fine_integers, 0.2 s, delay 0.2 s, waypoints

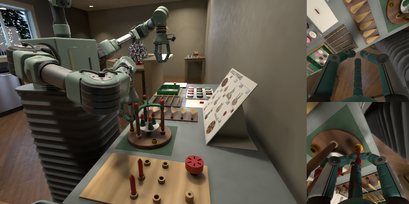R 337 -35 86, 1 4 -100, -50 87 3, 7, tips 0 -11 146, 11 6 146, -10 6 146. L 423 297 322, 0 0 -100, -1 -100 0, 14, tips 0 15 147, 13 -8 147, -13 -8 147. Base. Camera 614 -660 401, -24 91 -33, 97 24 -4
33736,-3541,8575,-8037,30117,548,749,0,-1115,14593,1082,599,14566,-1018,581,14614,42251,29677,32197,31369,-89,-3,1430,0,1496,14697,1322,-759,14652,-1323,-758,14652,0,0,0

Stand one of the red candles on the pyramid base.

33736,-3541,7375,-8034,30145,541,0,0,359,13798,-718,-501,13466,951,-538,13330,42331,29643,32249,31422,42,-39,1375,0,1478,14690,1290,-774,14644,-1290,-774,14644,-13,-11,-1
